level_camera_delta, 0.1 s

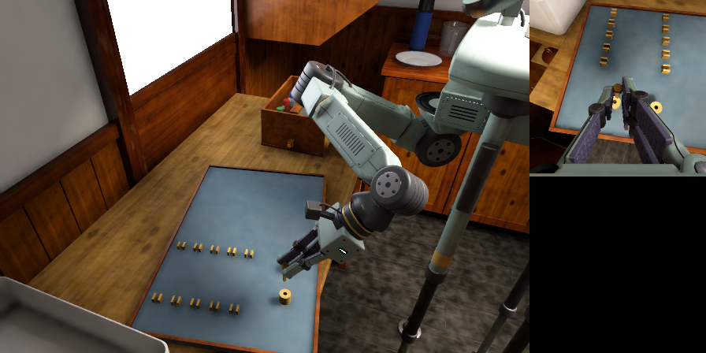R 46 555 468, -67 75 2, 3 0 100, 11. Base. Camera 665, 0 59 80, 100 1 0

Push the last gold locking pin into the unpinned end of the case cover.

R487476536497507498495 B500500500
